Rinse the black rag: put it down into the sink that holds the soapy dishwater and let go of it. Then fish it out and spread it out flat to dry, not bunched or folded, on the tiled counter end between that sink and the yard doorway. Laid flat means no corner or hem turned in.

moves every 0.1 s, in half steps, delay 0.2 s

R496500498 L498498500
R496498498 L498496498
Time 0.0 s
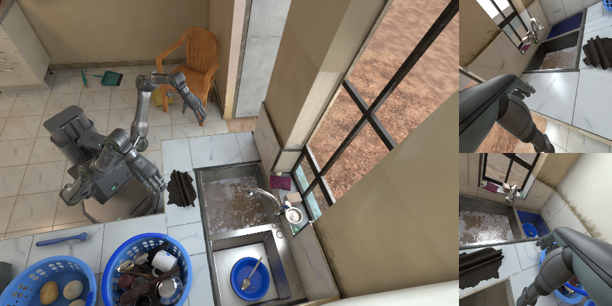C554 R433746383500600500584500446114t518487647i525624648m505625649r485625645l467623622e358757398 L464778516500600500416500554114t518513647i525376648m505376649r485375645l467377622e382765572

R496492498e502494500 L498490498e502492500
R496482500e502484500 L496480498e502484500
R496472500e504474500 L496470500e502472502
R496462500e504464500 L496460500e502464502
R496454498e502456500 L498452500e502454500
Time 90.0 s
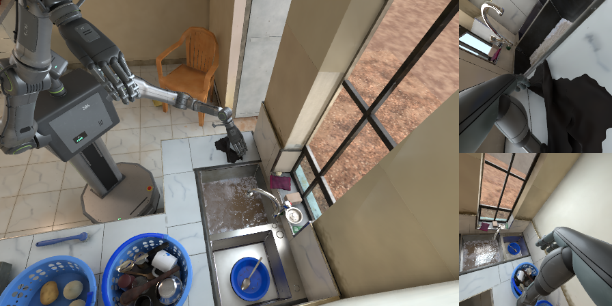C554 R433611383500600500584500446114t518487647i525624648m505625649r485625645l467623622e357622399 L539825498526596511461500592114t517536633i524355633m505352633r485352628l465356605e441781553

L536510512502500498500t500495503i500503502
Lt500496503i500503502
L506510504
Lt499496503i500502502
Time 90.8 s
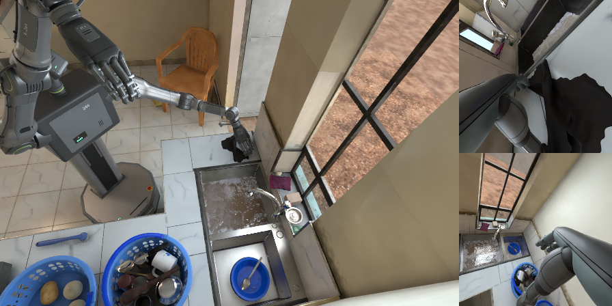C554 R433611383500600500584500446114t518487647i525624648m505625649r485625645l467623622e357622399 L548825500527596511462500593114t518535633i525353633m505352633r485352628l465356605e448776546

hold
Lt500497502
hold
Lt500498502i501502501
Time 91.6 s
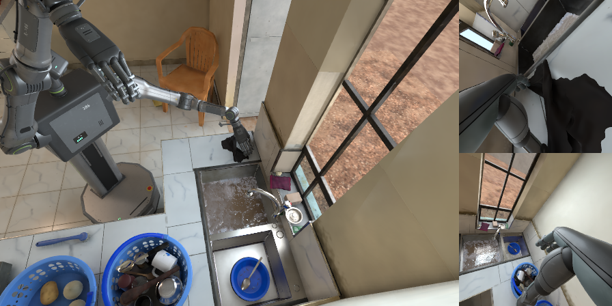C554 R433611383500600500584500446114t518487647i525624648m505625649r485625645l467623622e357622399 L548825500527596510462501593114t518536632i525354633m505352633r485352628l465356605e448776546

L488484504472512490500i500499500
L484482506470518490500i499498500
L478484504472524492500t501498502
L474490500480532494500t501499501
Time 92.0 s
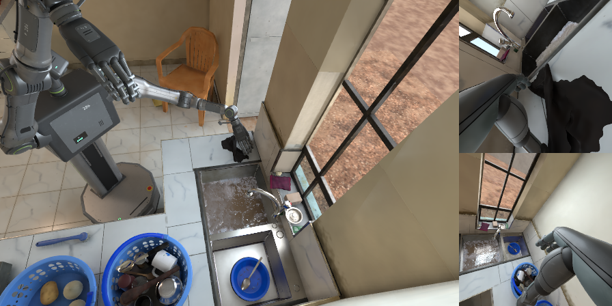C554 R433611383500600500584500446114t518487647i525624648m505625649r485625645l467623622e357622399 L547823500530595500466511594114t517536632i526354633m505352633r485352628l465356605e446776550

L472498498486536498500
L470502498494538500500
L472508498500536500500
L476512498506530500500t501500501
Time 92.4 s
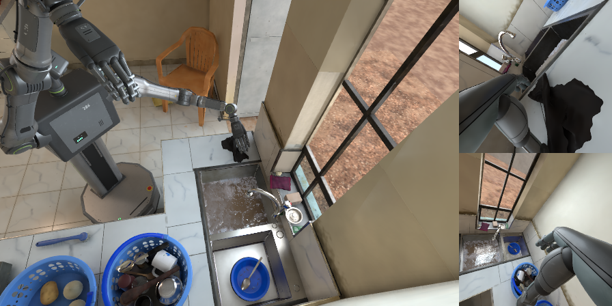C554 R433611383500600500584500446114t518487647i525624648m505625649r485625645l467623622e357622398 L543821499531594486483520596114t518536632i525352633m505352633r485352628l465356605e445775554

L480518496512524500500
L486522496518516500500t501500500
L490524496520512500500
L492522498518508500500
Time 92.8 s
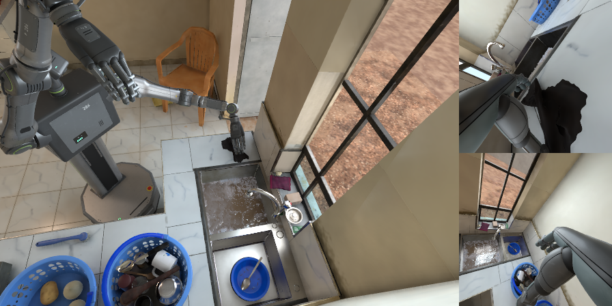C554 R433611383500600500584500446114t518487647i525624648m505625649r485625645l467623622e357622398 L540822499529595487499514599114t518537632i525352633m505352633r485352628l465356605e447773552

L494518500514506500500
hold
hold
Li501501500
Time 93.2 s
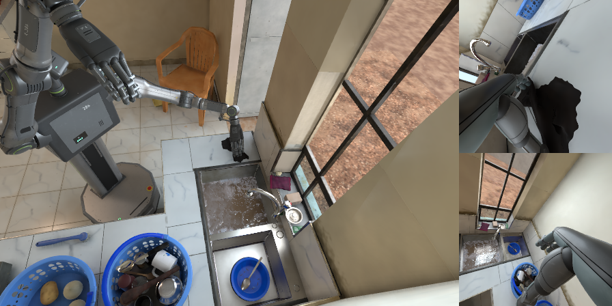C554 R433611383500600500584500446114t518487647i525624648m505625649r485625645l467623622e357622399 L539825499529596497503502600114t518537631i525352633m505352633r485352628l465356605e448774549

L496504502498500500500
Li501501500
Li501501500
hold
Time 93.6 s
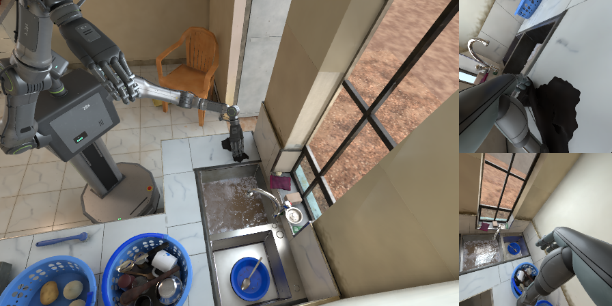C554 R433611383500600500584500446114t518487647i525624648m505625649r485625645l467623622e357622399 L539825499529596498503501600114t518537631i524352632m505352633r485352628l465356605e448774548

hold
hold
L496508500t502499501i501501501
L496510500
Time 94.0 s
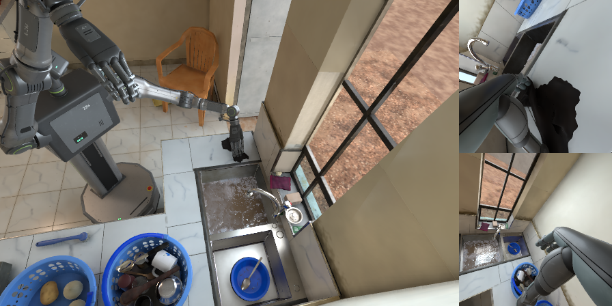C554 R433611383500600500584500446114t518487647i525624648m505625649r485625645l467623622e357622399 L539825499529596498503501600114t517537631i525352631m505352633r485352628l465356605e448774548

L496512502
L496512502i502502501
hold
L498514502
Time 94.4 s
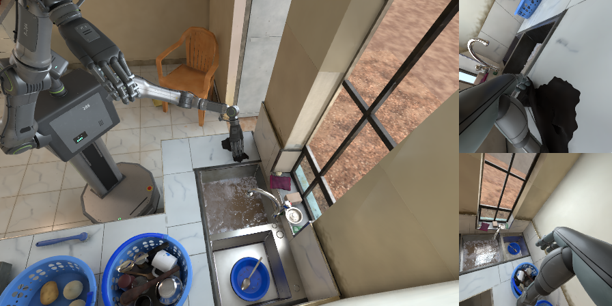C554 R433611383500600500584500446114t518487647i525624648m505625649r485625645l467623622e357622399 L539825498529596498503501600114t517538631i524352632m505352633r485352628l465356605e448774548

Li502501502
Lt503498502
hold
Lt503497502
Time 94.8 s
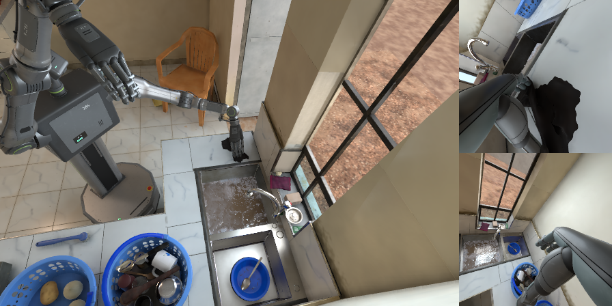C554 R433611383500600500584500446114t518487647i525624648m505625649r485625645l467623622e357622399 L539825498529596498503501600114t517538631i525352632m505352633r485352628l465356605e448774548

Li502502501
Lt503497502
hold
L490514502i502502501
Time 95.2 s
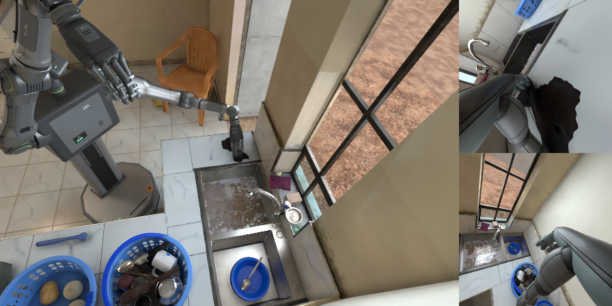C554 R433611383500600500584500446114t518487647i525624648m505625649r485625645l467623622e357622399 L539825498529596498503502600114t518538631i525353632m505352633r485352628l465356605e448774548

L474514502
L454514500
L432514498498498502500t506497502i504502502
L418512494
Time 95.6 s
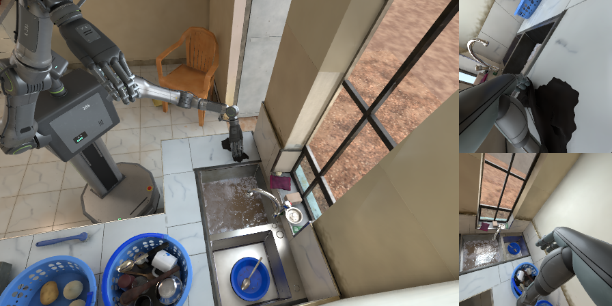C554 R433611383500600500584500446114t518487647i525624648m505625649r485625645l467623622e357622399 L538826498529596498503501600114t514538631i523352631m505352633r485352628l465356605e448775549

L410512492498494502500t509497503i505503503
L408512488498492502500t510497503
L408514486498490502500i506504503
L408514484498490502500t510496503
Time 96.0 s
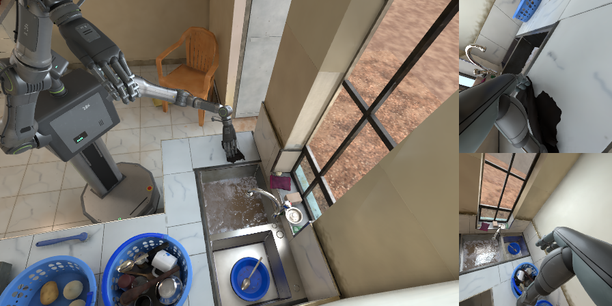C554 R433611383500600500584500446114t518487647i525624648m505625649r485625645l467623622e357622399 L526826497530595498501502600114t514538631i523352632m505352633r485352628l465356605e440779558

L408514484500490502500t510495503
L408514482500490502500t511495503
L408514482498488502500
L408514482498488502500t510496503i507504503
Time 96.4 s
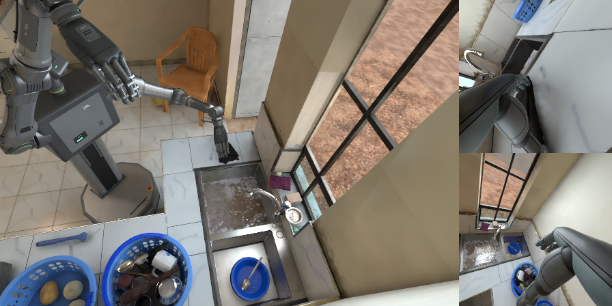C554 R433611383500600500584500446114t518487647i525624648m505625649r485625645l467623622e357622398 L512826494530595500495502600114t516538630i524352632m505352633r485352628l465356605e430783566

L408514482498488502500
L408512482498488502500t511496502i507505502
L406512482498488502500t511496502
L408512482500488502500t511496502
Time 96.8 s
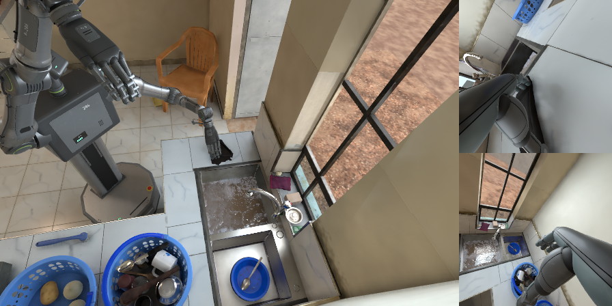C554 R433611383500600500584500446114t518487647i525624648m505625649r485625645l467623622e357622398 L498825491530595502489502599114t516538630i525352632m505352633r485352628l465356605e422787571

L408512482500488502500
L408512482500488502500t505498501i502501500m500501500r500502502l500501502
L408512482498488502500t501496503i500501501m500502501r500505505l501505505
L410510482498488502500t500493505i500503502m500503501
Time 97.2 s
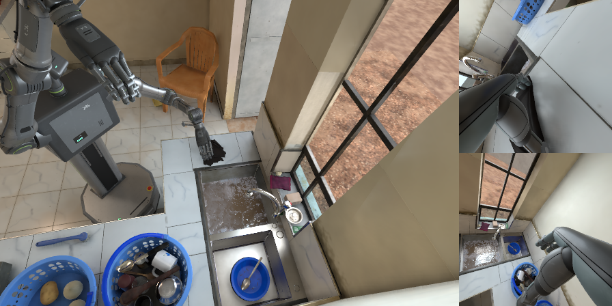C554 R433611383500600500584500446114t518487647i525624648m505625649r485625645l467623622e357622398 L484825488529596504482502598114t518538630i526353632m505352633r485352628l465356605e413792573

L410508482498488502500t503489507i501506503m500504501r500504503
L410510482500488500500t506490506i502506503m500503501
L410510482500486500500t508494505i502504503m500501501
L414510482498486502500t509497503i503502502
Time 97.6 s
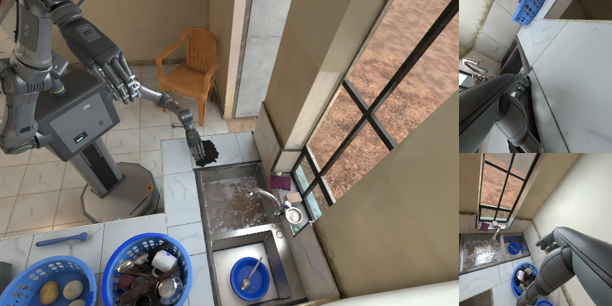C554 R433611383500600500584500446114t518487647i525624648m505625649r485625645l467623622e357622398 L470826485529596506476502597114t509533632i522354632m505356634r485357633l466361610e404798572

L424510484498488502500t509499502i504501502m500499500
L440512488498492502500t510500501r500501501l500501501
L462510494t510501500i504501501
Lt510501500i504501501
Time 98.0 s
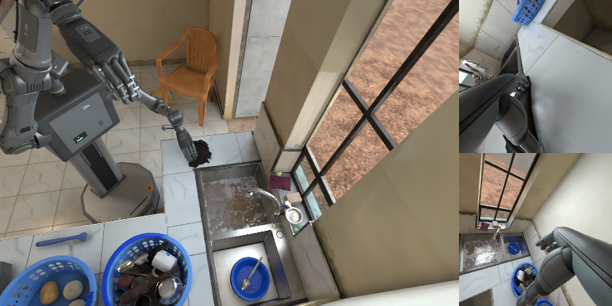C554 R433611383500600500584500446114t518487647i525624648m505625649r485625645l467623622e357622398 L457826482529596508469501595114t508532633i521354632m504356635r485357633l466361610e393807566

L490510500t510501500m500499500
hold
hold
Lt508500501i504501501
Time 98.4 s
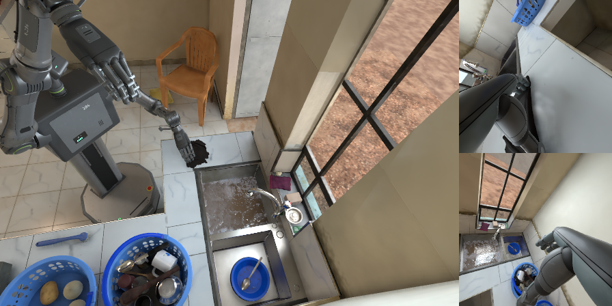C554 R433611383500600500584500446114t518487647i525624648m505625649r485625645l467623622e357622398 L454826481528596508468502595114t510535631i521353631m504355635r485358634l466362611e389810564

hold
Lt508500501
L498498500500500500500
L498488500
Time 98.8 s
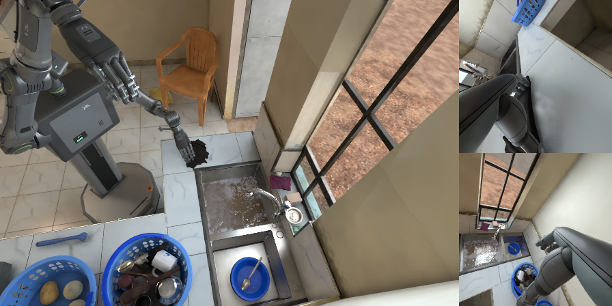C554 R433611383500600500584500446114t518487647i525624648m505625649r485625645l467623622e357622399 L454826481528596508468502595114t510535630i521353631m504355635r485358634l466362611e389810564

L496476502
L494454502498498500500
L496428502t501500500
L508414502t500502499i500499500m500497498r500497498l500497497
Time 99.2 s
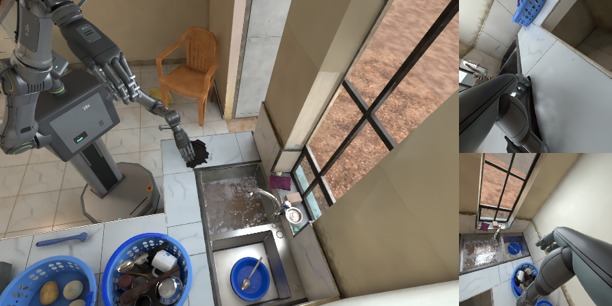C554 R433611383500600500584500446114t518487647i525624648m505625649r485625645l467623622e357622399 L454824482528596508468501595114t518535631i525354632m504355635r485358634l466362611e390809564

L526410504500502502500t500502500m500500501r500498499l500499500
L558422510500504504500t500498504i500503503m500504504r500502501l500502502
L590438516498504506500t500496505i500505505
L614450520498504508500t500495504i500506505m500506504
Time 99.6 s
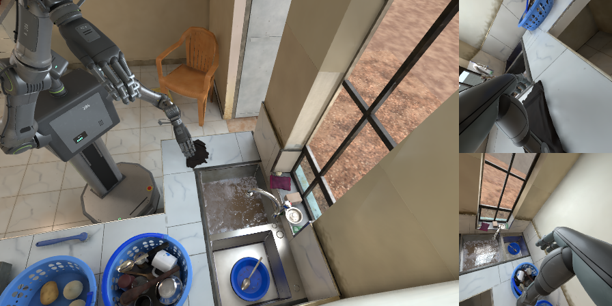C554 R433611383500600500584500446114t518487647i525624648m505625649r485625645l467623622e357622398 L456810482528596507468502595114t518537631i525353632m504354635r485356633l466360609e403801569

L626456520496504508500t500496502i500505504
L624458520496504508500t500497501
L616460518496504506500
L594466516498504504500t500497501i500503501m500501500
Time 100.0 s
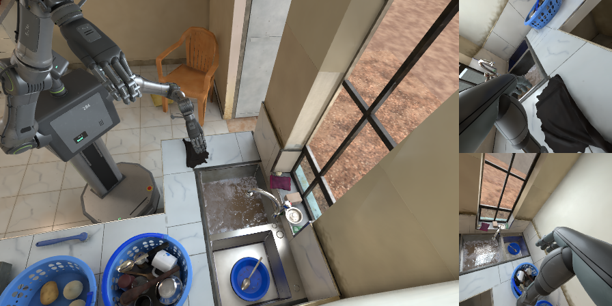C554 R433611383500600500584500446114t518487647i525624648m505625649r485625645l467623622e357622398 L475802485523597506471501596114t518530637i525360638m504360639r485360635l466364613e421782577

L570474512498504502500t500499500i500501500m500499500l500499499
L542484508
L520492504m500499500
Li500499500
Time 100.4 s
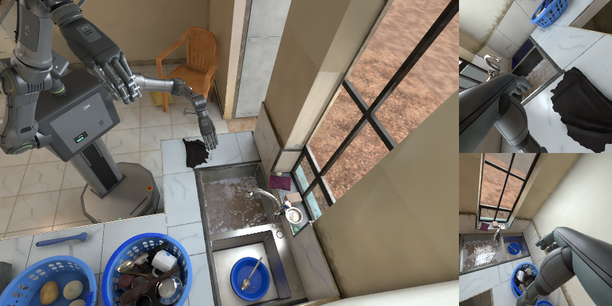C554 R433611383500600500584500446114t518487647i525624648m505625649r485625645l467623622e357622398 L490798488520598504473502596114t518528638i525362639m504360640r485360635l467364613e430772577

hold
hold
hold
hold
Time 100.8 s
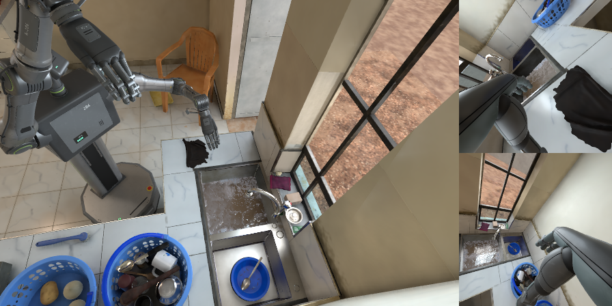C554 R433611383500600500584500446114t518487647i525624648m505625649r485625645l467623622e357622398 L492797488520598503473502596114t518528637i525361639m504360640r485360635l467364613e432771577

hold
hold
L492506498500498500500t500498502i500503502m500503502r500502502l500504503
L488514498500498498500t500494504i500507504m500506504r500505504l500507505
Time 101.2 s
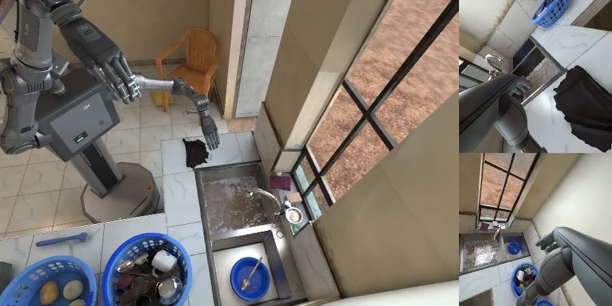C554 R433611383500600500584500446114t518487647i525624648m505625649r485625645l467623622e357622398 L492797488520598503473502596114t518528637i525361639m504360640r485360635l467364613e432771577

L484520496t500491506i500510506m500509506r500508506l500509507
L482522496500498496500t500489507i500511507m500511507r500510506l499507505
L482522496i500511506m500511506r500511506l499506504
L480524496502496496500t500494503i500511504m500511503r500511504l500508504
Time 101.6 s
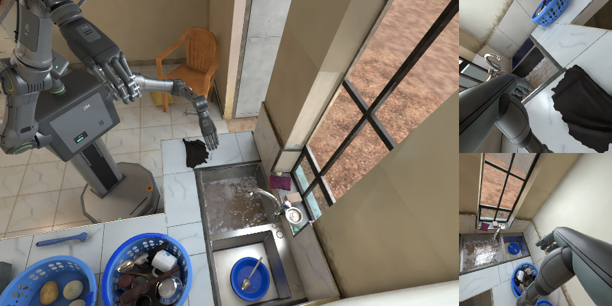C554 R433611383500600500584500446114t518487647i525624648m505625649r485625645l467623622e357622398 L491800488521598504472502596114t518521642i525369644m505367645r485366640l467374621e430773577

L482522496t500494502i500511502m500511501r500511502l500508504
L482522496t500492502i500509500m500511500r500511500
L482522496502498498500t500490501i500504500m500510500r500511500l500501501
L482524498502498496500t500492501i500504500m500505500r500505500l500500501
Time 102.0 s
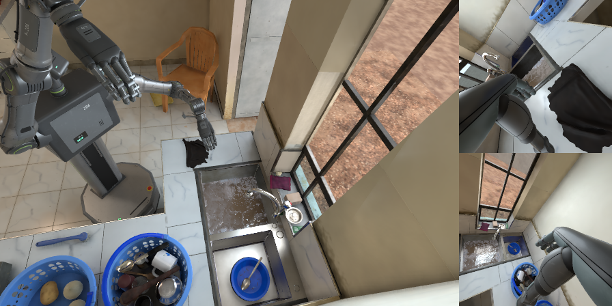C554 R433611383500600500584500446114t518487647i525624648m505625649r485625645l467623622e357622398 L488804487523597505471502596112t518512647i525383649m505382649r485380645l467384626e427777576

L482524496t500495500i500504500m500503500r500504500
L484524496500498496500t500495500l500503502
L486524496500498498500l500503501
L488524498i500502500m500502500
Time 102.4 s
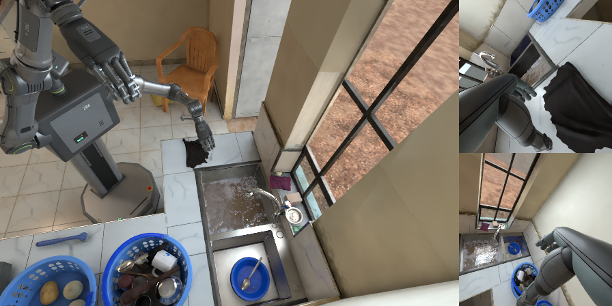C554 R433611383500600500584500446114t518487647i525624648m505625649r485625645l467623622e357622398 L486808487524597506470502595095t518502648i525389649m505389649r485389644l467385627e423782575

L490524500t500492501i500505501m500503500
L492524500t500499500i501500500m500501500l500502501
L494524498i500498500m500499500
L496520498500498498500l500501501
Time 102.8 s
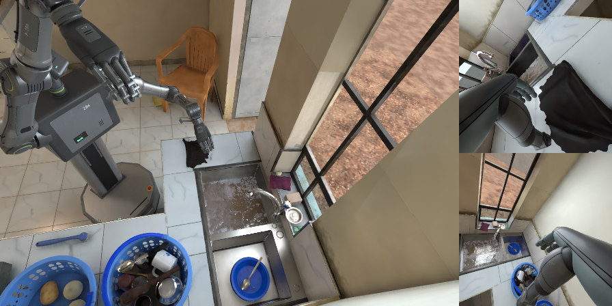C554 R433611383500600500584500446114t518487647i525624648m505625649r485625645l467623622e357622398 L484813487525597506469502595086t518496649i525393650m505392649r485390644l467388627e420786574

L496514498l500499500
hold
L498500500
hold
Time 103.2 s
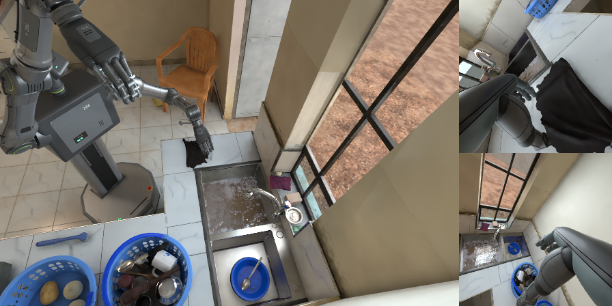C554 R433611383500600500584500446114t518487647i525624648m505625649r485625645l467623622e357622398 L484816486525597506468502595090t518498648i525390649m505390649r485390644l467389628e417789573

hold
hold
hold
L498496500
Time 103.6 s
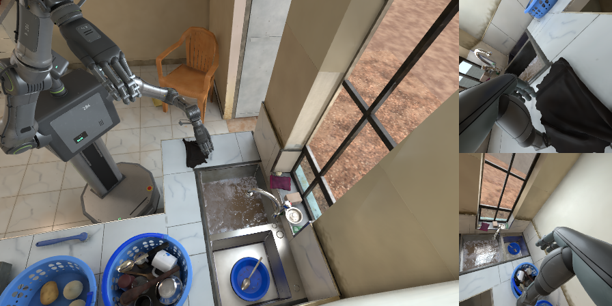C554 R433611383500600500584500446114t518487647i525624648m505625649r485625645l467623622e357622398 L484817486525597506468502595090t518498648i525390649m505390649r485390644l467388628e417790573

hold
hold
L498504500
L498514502500502500500
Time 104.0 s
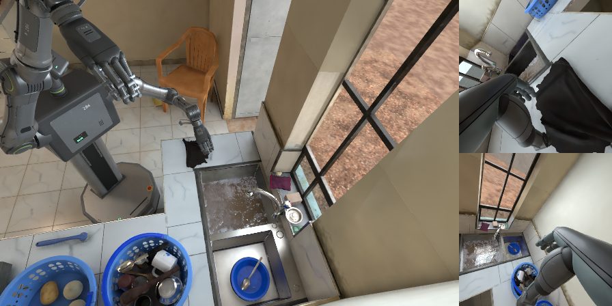C554 R433611383500600500584500446114t518487647i525624648m505625649r485625645l467623622e357622398 L484816486525597506468502595090t518498648i525390649m505390649r485390644l467388628e417789573

L500520504
L500520504
L500514502
L498506500
